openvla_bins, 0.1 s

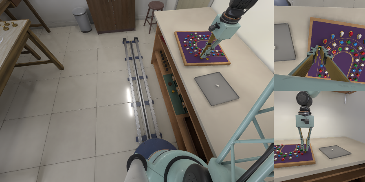R 491 -269 786, 0 47 88, -4 -88 47, 11. Base. Camera 625, 0 -47 -88

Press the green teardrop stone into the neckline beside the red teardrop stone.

128 129 129 128 128 128 0 128 128 128
